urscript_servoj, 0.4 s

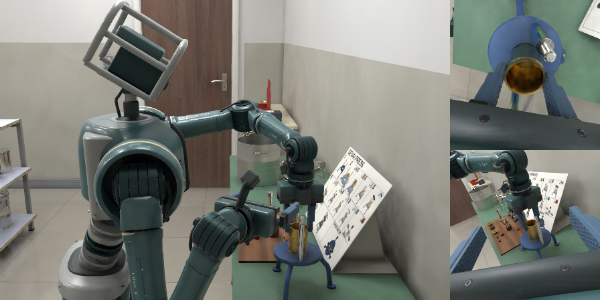R joints 2 21 57 139 -68 93 -22, 301 -279 324, 60 80 -7, 80 -61 -3, 110. L joints 101 1 -100 80 -77 83 163, 442 -70 167, 0 0 -100, 100 -7 0, 49. Torso joints 366. Base. Camera 88 -1098 655, 15 96 -26, 99 -15 0
servoj([0.0290, 0.3725, 0.9969, 2.4329, -1.1800, 1.6227, -0.3813]) # right
rq_move(0) # right
servoj([1.7604, 0.0236, -1.7397, 1.3957, -1.3523, 1.4424, 2.8451]) # left
rq_move(142) # left
set_torso([0.366])
set_base([0.000, 0.000, 0.0000])

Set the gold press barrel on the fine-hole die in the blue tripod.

servoj([0.0286, 0.3720, 0.9979, 2.4345, -1.1794, 1.6227, -0.3810]) # right
servoj([1.7274, 0.0317, -1.6947, 1.4003, -1.3930, 1.4805, 2.0377]) # left
rq_move(165) # left
set_base([0.000, 0.000, -0.0002])
